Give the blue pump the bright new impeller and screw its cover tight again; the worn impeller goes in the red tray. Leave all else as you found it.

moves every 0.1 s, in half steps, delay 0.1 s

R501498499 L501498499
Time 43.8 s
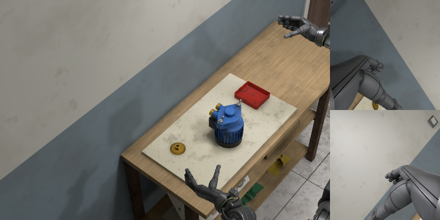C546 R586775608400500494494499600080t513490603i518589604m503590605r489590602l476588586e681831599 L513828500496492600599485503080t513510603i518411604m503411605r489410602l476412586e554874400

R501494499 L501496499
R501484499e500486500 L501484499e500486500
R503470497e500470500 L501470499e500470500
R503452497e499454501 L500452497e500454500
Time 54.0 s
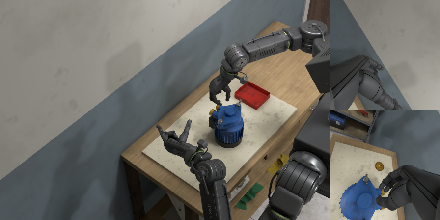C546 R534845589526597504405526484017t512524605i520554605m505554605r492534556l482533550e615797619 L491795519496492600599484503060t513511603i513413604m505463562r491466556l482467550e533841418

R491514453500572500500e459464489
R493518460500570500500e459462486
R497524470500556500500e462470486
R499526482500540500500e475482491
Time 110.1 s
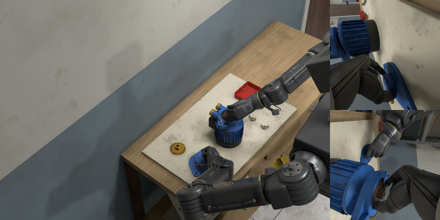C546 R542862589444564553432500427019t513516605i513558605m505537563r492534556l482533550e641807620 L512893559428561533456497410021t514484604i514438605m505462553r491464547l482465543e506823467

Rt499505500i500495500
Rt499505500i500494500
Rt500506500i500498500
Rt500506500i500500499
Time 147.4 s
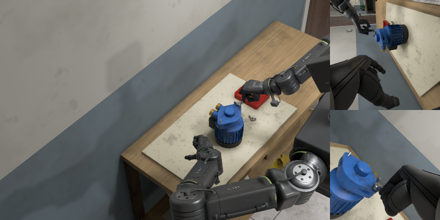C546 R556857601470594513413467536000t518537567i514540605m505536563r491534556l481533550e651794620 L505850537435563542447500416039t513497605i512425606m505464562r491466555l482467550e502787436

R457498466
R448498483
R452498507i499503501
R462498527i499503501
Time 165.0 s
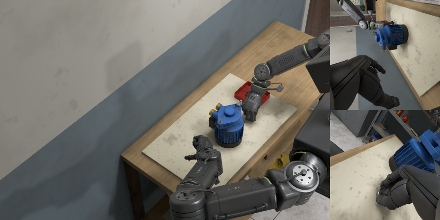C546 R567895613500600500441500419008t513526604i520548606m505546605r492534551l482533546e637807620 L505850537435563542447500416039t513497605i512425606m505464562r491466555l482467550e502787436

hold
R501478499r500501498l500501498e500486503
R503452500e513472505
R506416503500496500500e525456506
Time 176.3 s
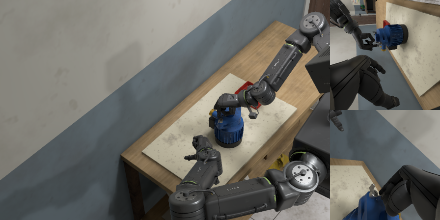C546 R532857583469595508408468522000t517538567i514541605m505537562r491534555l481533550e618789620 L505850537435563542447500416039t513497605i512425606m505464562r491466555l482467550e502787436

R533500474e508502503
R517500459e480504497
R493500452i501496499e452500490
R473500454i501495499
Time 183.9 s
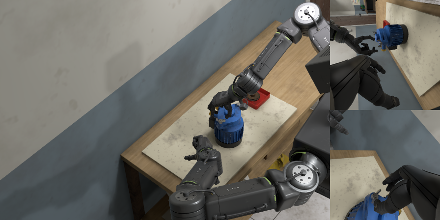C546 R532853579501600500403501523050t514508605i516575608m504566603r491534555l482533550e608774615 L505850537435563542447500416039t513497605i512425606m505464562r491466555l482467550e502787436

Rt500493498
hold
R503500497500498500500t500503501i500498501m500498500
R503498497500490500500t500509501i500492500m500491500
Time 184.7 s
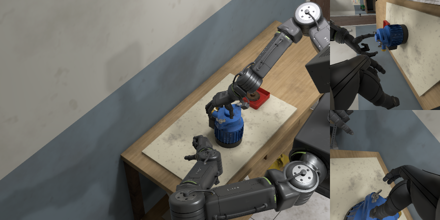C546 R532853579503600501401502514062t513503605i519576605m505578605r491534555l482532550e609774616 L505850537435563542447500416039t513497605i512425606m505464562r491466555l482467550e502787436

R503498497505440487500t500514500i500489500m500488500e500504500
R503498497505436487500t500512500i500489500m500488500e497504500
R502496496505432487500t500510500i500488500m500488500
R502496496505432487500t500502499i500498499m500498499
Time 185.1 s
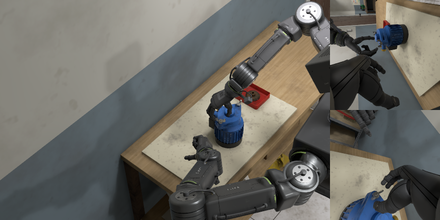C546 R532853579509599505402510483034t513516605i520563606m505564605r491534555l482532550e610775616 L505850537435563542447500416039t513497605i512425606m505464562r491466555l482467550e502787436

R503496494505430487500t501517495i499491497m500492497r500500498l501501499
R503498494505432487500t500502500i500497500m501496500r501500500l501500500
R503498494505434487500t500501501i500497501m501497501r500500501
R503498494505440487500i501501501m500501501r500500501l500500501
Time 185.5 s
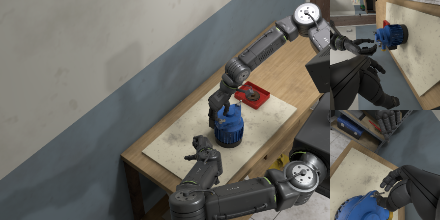C546 R532852579513598512417517448014t513528602i519554604m505555604r492534554l482533549e608776616 L505850537435563542447500415039t513497605i512425606m505464562r491466555l482467550e502787436

R504498496503446489500t501516495i499493498m499493497r500500499l500500499
R504498496503456492500t500501500i500499500m500499500r499500500l500500501
R504500496504464493500t501508497i499496499m500496499r500500499l500500499
R503514497t499492502i501503501m500503502r500500501l500500501
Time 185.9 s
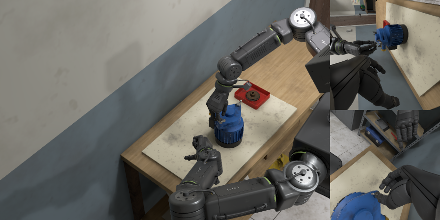C546 R533852578514597519439524425005t513533602i519551604m505551603r492534555l482533550e604780615 L505850537435563542447500415039t513497605i512425606m505464562r491466555l482467550e502787436

R503528500501488499500m500502501
R503534500
R503530500500504500500e492510497
R500518500500538500500e497490497
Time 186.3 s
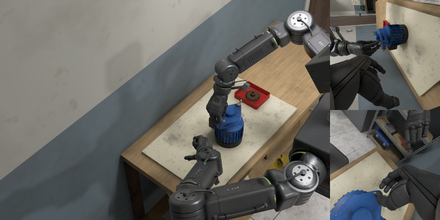C546 R533856578514597521447526419015t512526604i520553605m505554605r492534556l482533550e602782614 L505850537435563542447500415039t513497605i512425606m505464562r491466555l482467550e502787436

R497508500501580499500e496466493
R497500500500612500500
R497498500500628500500e499462493
R496498501499632501500
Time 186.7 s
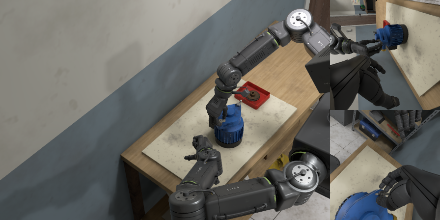C546 R532858578522596516423527442016t512525604i520554605m505554605r492534556l482533550e602778613 L505850537435563542447500415039t513497605i512425606m505464562r491466555l482467550e502787436

R496498504499634501500
R497500506501634501500t502500500
R497498506501634501500
R497498506501620501500e468496481
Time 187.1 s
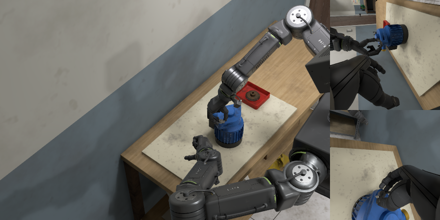C546 R532858578527596497404527510018t511524604i520554605m505555605r492534556l482533550e601775612 L505850537435563542447500415039t513497605i512425606m505464562r491466555l482467550e502787436

R500498506501604501500t502501500m500498499
R501498504501588501500
R504498504500582500500
R504498504500580500500t503503500e468496478
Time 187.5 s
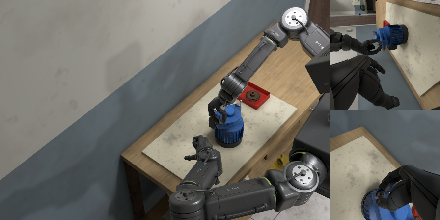C546 R531858579520596482428526565019t511523605i520554605m506555605r492534556l482533550e596774609 L505850537435563542447500415039t513497605i512425606m505464562r491466555l482467550e502787436

R504498504500580500500t504503500
R504496504500580500500t505504500m499497499e468490475
R506496503500576500500e471488475
R506496503501556499500m498496499
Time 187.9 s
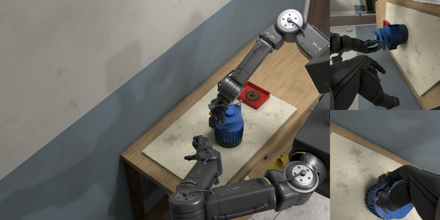C546 R531858579510596475464527590019t510522605i520554605m506556605r492534556l482533550e592774606 L505850537435563542447500415039t513497605i512425606m505464562r491466555l482467550e502787436

R504498502501532499500t507505499
Rt508506499m498495499
Rt509506499
R504498502500502500500t509507499m499494499
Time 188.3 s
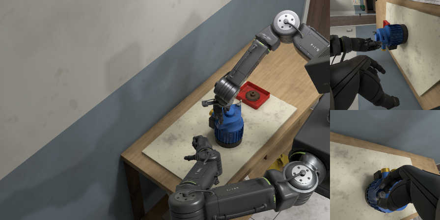C546 R531858579504597474487526596020t509522605i520554605m506556606r492534556l482533550e589772604 L505850537435563542447500415039t513497605i512425606m505464562r491466555l482467550e502787436

Rt510507498m499494498
R503498500500482500500t510502498i500505500m499499498
R502498496500440500500t511500498i500507500m498502498e515494510
R500500494500400500500t511499499m498503498
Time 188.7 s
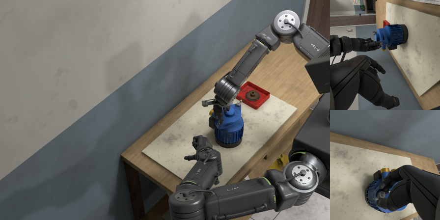C546 R531858580504597474485526595020t510522604i520554605m506556606r492534556l482533550e589772604 L505850537435563542447500415039t513497605i512425606m505464562r491466555l482467550e502787436

R499498493500374500500t509499499m499503499
R500492494500382500500t505499500m500503500
R502476496499412501500t499498500m501502501e544506530
R503456497499446501500t494497501m501502501
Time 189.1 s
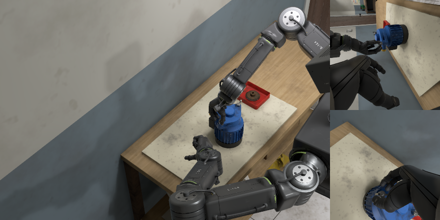C546 R531858579519596481433526570026t521521603i520560605m504559604r492534556l482533550e594772608 L505850537435563542446500416039t513497605i512425606m505464562r491466555l482467550e502787436

R503442497500474500500t493498501m501501501
R506432500507480502500t494499501
R513430507521472505500
R523436522535458508500
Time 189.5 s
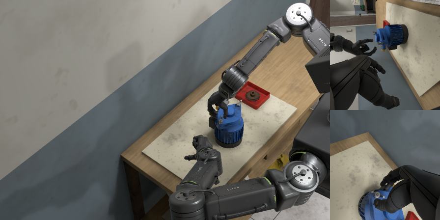C546 R531850579522597487418526551030t514518604i520561605m505561605r492534556l482533550e600770610 L505850537435563542447500416039t513497605i512425606m505464562r491466555l482467550e502787436

R540454542546448511500
R556474562549444511500e577492529
R569492576549444511500e601524545
R573502583549444511500e619560553
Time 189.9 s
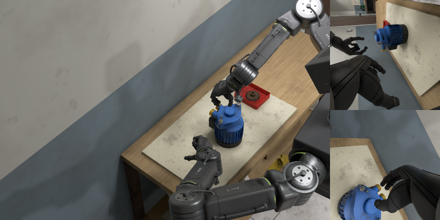C546 R536841585516598515406511532030t513518605i520561605m505561605r492534556l482533550e608764612 L505850537435563542446500416039t513497605i512425606m505464562r491466555l482467550e502787436

R570508580549444511500e630584551
R567510580552442511500e642590540
R563512584552442511500e651590523
R564512588552442511500e657582503
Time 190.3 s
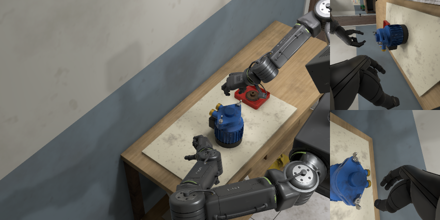C546 R547842600500590544400500501029t513518605i520561605m505561605r492534556l482533550e629775620 L505850537435563542446500416039t513497605i512425606m505464562r491466555l482467550e502787436

R568514590552442511500e667578485
R570512580549448511500e655564469
R565510560541456508500e628548461
R548506537528470506500
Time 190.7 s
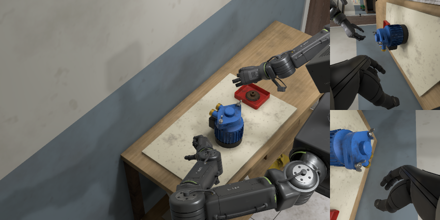C546 R556843615476573564405498467029t513518605i520561605m505561605r492534556l482533550e656788619 L505850537435563542446500416039t513497605i512425606m505464562r491466555l482467550e502787436

R528502518517484503500
hold
R503500500503498500500
hold
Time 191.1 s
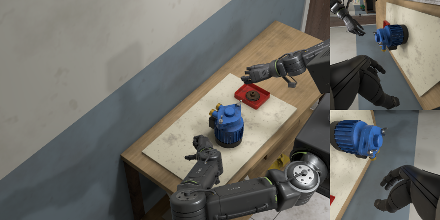C546 R562844620465564569411500455029t513518605i520561605m505561605r492534556l482533550e667792615 L505850537435563542447500416039t513497605i512425606m505464562r491466555l482467550e502787436

hold
hold
hold
hold
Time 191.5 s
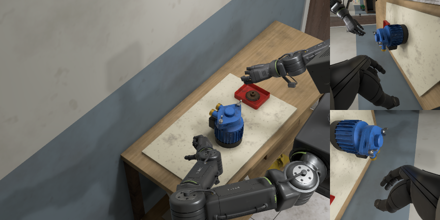C546 R562844620465563569411500455029t513518605i520561605m505561605r492534556l482533550e668792615 L505850537435563542447500416039t513497605i512425606m505464562r491466555l482467550e502787436

R500498497
hold
hold
hold
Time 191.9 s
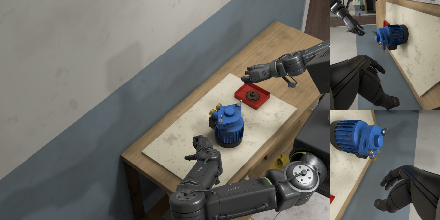C546 R562844620465564569411500455029t513518605i520561605m505561605r492534556l482533550e668792615 L505850537435563542447500415039t513497605i512425606m505464562r491466555l482467550e502787436

done
